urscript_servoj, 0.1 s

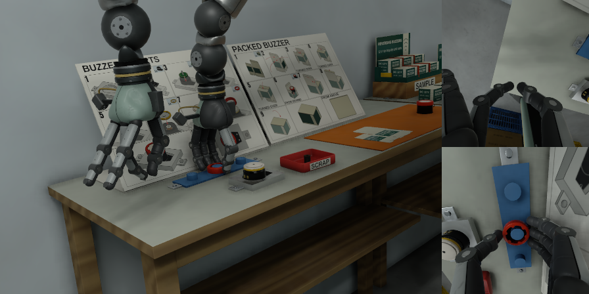R joints 85 -5 -145 65 -36 14 -173, 552 -32 23, 1 1 -100, 96 -28 1, 44, tips 0 -30 145, 23 28 146, 0 32 147, -23 29 146. L joints 83 38 -115 93 -61 -7 -125, 503 228 95, -1 0 -100, -1 -100 0, 4, tips 0 12 145, 23 -101 130, 0 -10 147, -23 -101 131. Torso joints 881. Base. Camera -58 764 318, 58 -78 -25, -81 -58 -9
servoj([1.4857, -0.0930, -2.5273, 1.1416, -0.6330, 0.2515, -3.0131]) # right
rq_move(165) # right
set_thumb([0.000, -0.030, 0.145]) # right
set_index([0.023, 0.028, 0.146]) # right
set_middle([0.000, 0.032, 0.147]) # right
set_ring([-0.023, 0.029, 0.146]) # right
servoj([1.4447, 0.6611, -2.0040, 1.6311, -1.0687, -0.1213, -2.1875]) # left
rq_move(247) # left
set_thumb([0.000, 0.012, 0.145]) # left
set_index([0.023, -0.101, 0.130]) # left
set_middle([0.000, -0.010, 0.147]) # left
set_ring([-0.023, -0.101, 0.131]) # left
set_torso([0.881])
set_base([0.000, 0.000, 0.0000])

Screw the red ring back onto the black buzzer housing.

servoj([1.4865, -0.0927, -2.5268, 1.1424, -0.6333, 0.2522, -3.0129]) # right
rq_move(198) # right
set_thumb([0.000, -0.019, 0.142]) # right
set_index([0.023, 0.023, 0.145]) # right
set_middle([0.000, 0.022, 0.145]) # right
set_ring([-0.023, 0.023, 0.145]) # right
set_index([0.023, -0.103, 0.129]) # left
set_middle([0.000, -0.009, 0.147]) # left
set_ring([-0.023, -0.103, 0.129]) # left
set_base([0.000, 0.000, 0.0001])
